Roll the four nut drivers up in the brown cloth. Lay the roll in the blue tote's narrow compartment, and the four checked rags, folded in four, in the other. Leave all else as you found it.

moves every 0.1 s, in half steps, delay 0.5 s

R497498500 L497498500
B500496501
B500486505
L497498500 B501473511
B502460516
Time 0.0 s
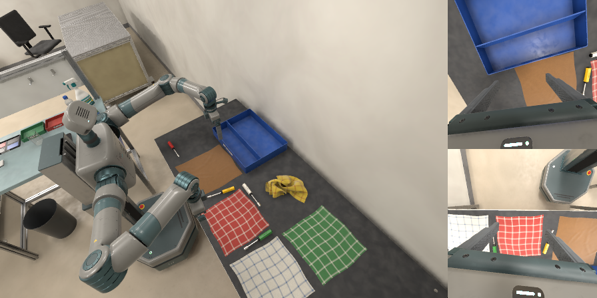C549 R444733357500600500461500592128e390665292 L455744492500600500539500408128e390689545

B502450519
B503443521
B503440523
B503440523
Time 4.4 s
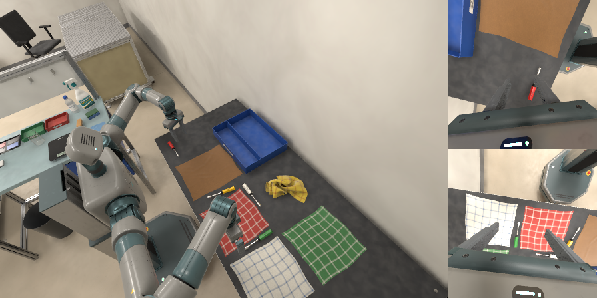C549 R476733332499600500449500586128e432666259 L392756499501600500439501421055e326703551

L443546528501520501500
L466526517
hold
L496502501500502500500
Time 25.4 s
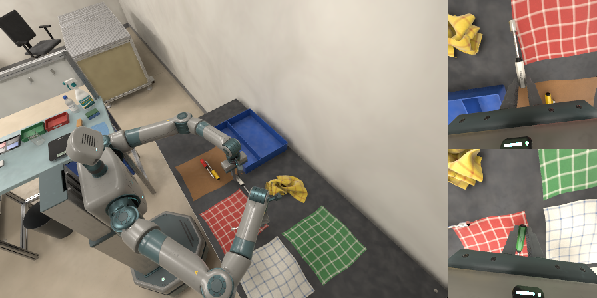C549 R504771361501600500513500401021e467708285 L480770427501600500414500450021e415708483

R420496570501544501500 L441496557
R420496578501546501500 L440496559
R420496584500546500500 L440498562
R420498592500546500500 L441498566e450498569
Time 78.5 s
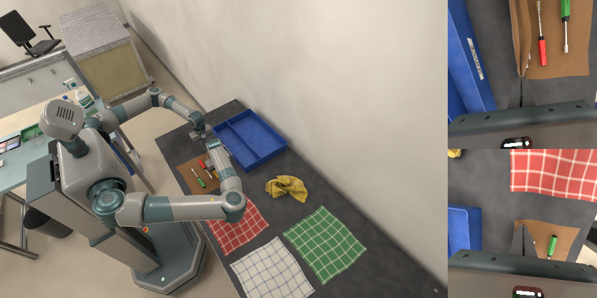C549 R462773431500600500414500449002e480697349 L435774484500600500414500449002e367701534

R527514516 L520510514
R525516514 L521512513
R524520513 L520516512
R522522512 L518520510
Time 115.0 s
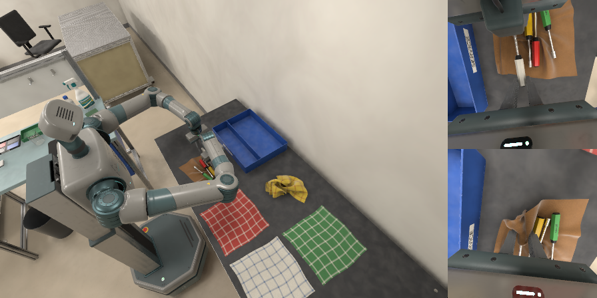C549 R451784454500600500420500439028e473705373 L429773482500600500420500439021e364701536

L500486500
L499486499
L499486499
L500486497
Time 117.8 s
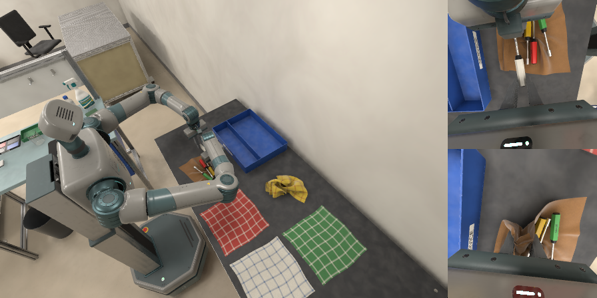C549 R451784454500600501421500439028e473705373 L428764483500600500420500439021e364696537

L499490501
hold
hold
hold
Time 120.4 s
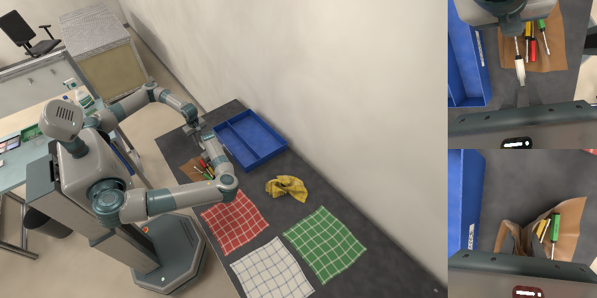C549 R451784454500600500421500439028e473705373 L428760484500600500420500439021e363694538

L490496510
L491496508
L493496510
L493496510
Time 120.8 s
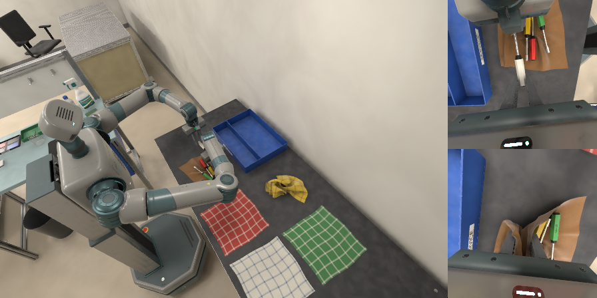C549 R451784454500600500421501439028e473705373 L427760486500600500420500439021e361694539

L491496511
L490498510
L490496510
L490496510
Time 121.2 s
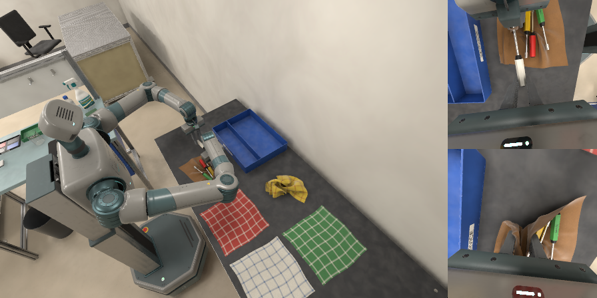C549 R451784454500600500421500439028e473705373 L425760488500600500420500439021e359694540

L491498511
L493498510
L493498510
L491496508
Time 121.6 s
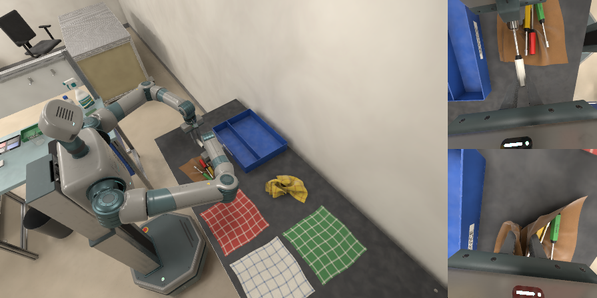C549 R451784454500600500421500439028e473705373 L424759490500600500420500439021e356693541

L490496510
L490496510
L491498511
L493498510
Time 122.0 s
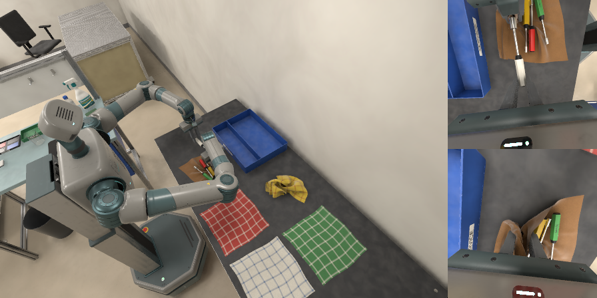C549 R451784454500600501420501439028e473706373 L422759492500600500420500439021e354693542

L493498510
L491496508
L493496507
hold
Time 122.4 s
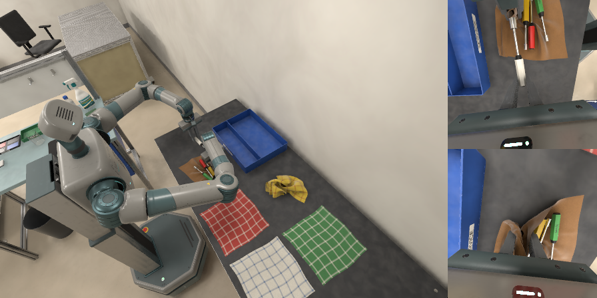C549 R451784454500600501420501439028e473706373 L421759494500600500420500439021e351693543

hold
hold
hold
hold
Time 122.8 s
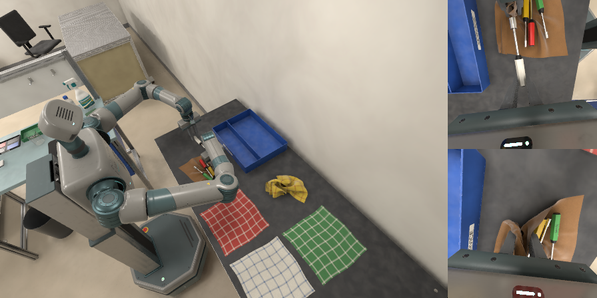C549 R451784454500600501420501439028e473706373 L419759496500600500420500439021e349692544

L501500499
L503500497
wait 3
R499504496499500501503 L494500508
R499498496499500501508 L486502520500502500500
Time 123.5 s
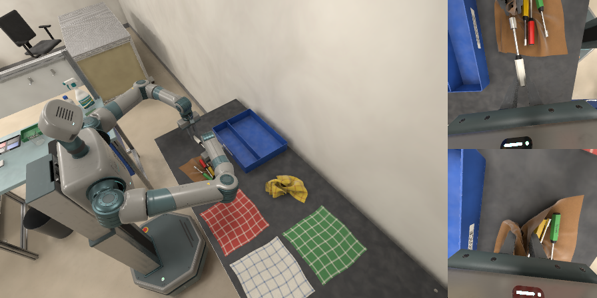C549 R451784454500600500420501439028e473706373 L419759496500600500420500439021e349692544

R501486496 L476506538500504500500
R501474496500500500505 L468510551500506500500e447492518
R503462494 L464516558500506500500
R504458490500500500503 L460520562500508500500
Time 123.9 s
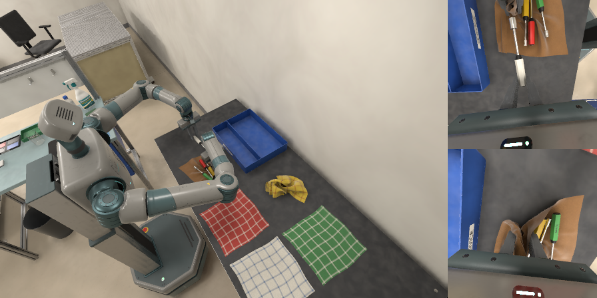C549 R451784454500600500420500439030e473705373 L419759496500600500420500439021e349693544

R514458480500504500500 L458528566500508500500
R523458469500508500503 L458536569501508499500
R536458454500512500500 L460544570501508499500
R545458443500514500503 L461550569501508499500
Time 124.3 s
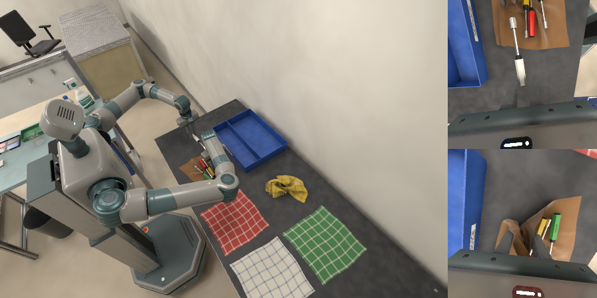C549 R451781454500600500421500439040e474704372 L415761504500600500419500442021e341692547

R550462431500514500500 L464552563
R552468427500512500500 L468552553500506500500
R549474430500508500500 L478544538
R545482437499504501497 L487536521
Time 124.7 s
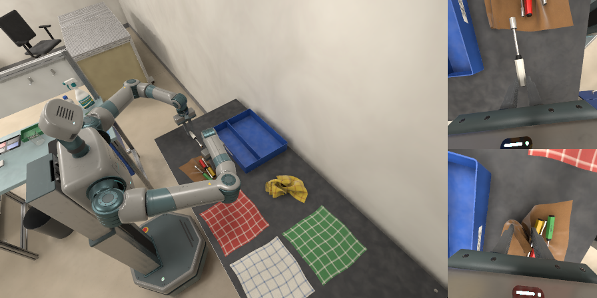C549 R456773448500600500418500443050e476700367 L407768518500600500416500446021e329692549

R536488445 L493528510
R532492452500502500497e506484455 L496522504
R527494456500500500500e505486459 L497518503
R527494456 L497514500
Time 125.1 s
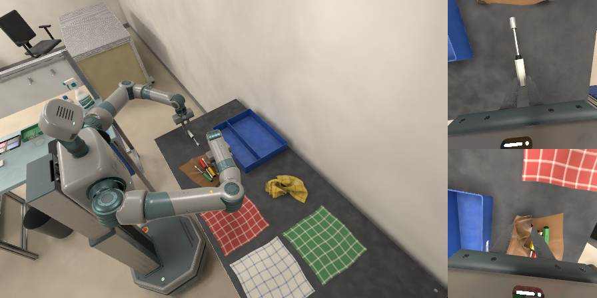C549 R464768438500600501414501448049e480696354 L402776526500600499414500449021e321695549

R526496455 L499514499
R525496456500500500497 L499512499
R520498463 L499510499
R514500472 L499506499500500500511
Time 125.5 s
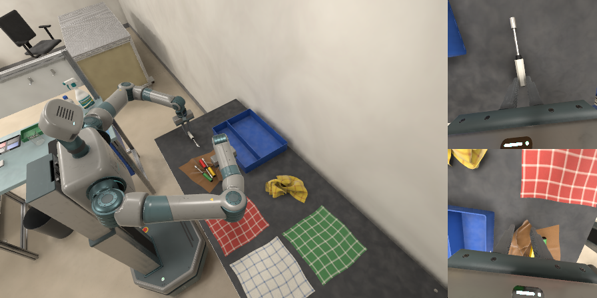C549 R470767430500600500414500449044e481693346 L401781528500600500414500449021e320696549

R509500483
hold
L499500499
L499498499
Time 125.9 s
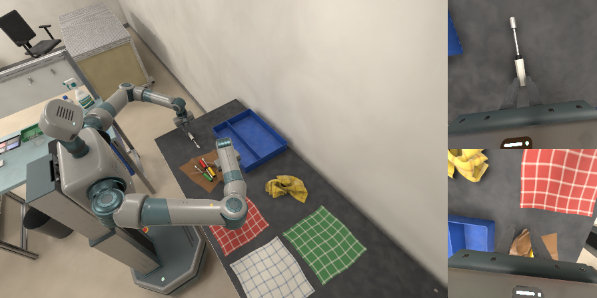C549 R474766423500600500414500449041e481693338 L401783528500600500414500449021e320697549

L499486499
L500470497500500500503e506484503
L501450496
L507436490
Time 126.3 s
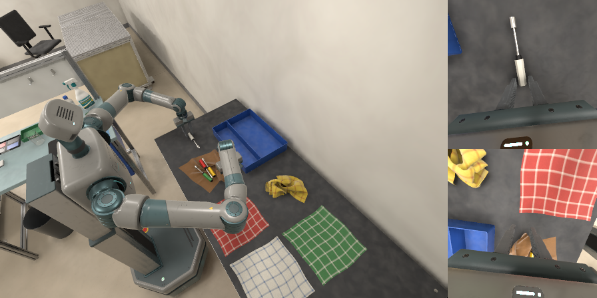C549 R476766421500600500414500449041e481692336 L401784528500600500414500449032e320698549

L527438471
L553450448
L572468430
L582480423
L582486420e608508476
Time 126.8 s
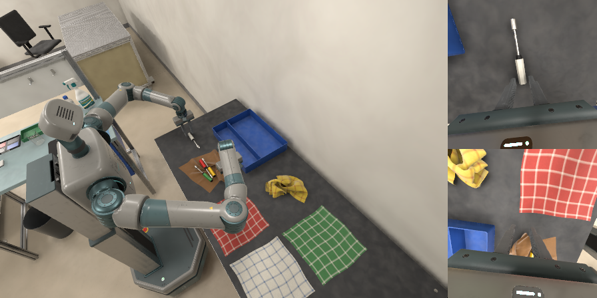C549 R476766421500600500414500449041e481692336 L401779528500600499414500449035e320694549

L577490422
L566494433
L550496448
L530498471
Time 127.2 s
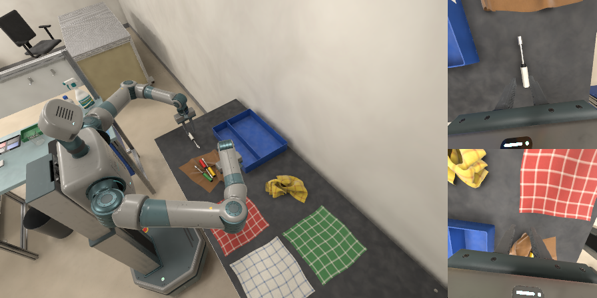C549 R476766421500600500414500449041e481692336 L410771520500600499414500449035e332695548

hold
L501498496
hold
hold
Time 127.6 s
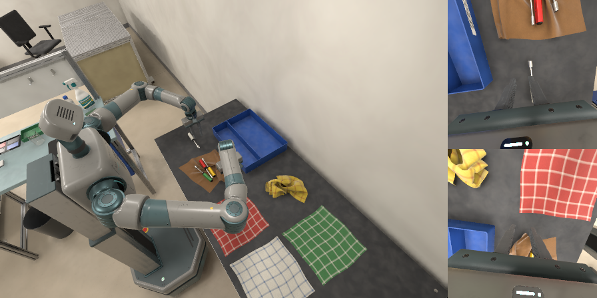C549 R476767421500600500414500449041e481692336 L423770508500600500414499449035e348696544

R499498499
hold
hold
L496498499
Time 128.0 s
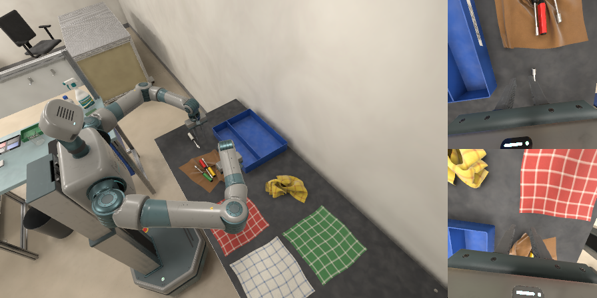C549 R476766421500600500414500449041e481692336 L426770505500600499414500449035e350696543

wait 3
R479498496500494500496
R459500492500486500488
R427504488500476500500
R404508485500470500489 L499498499
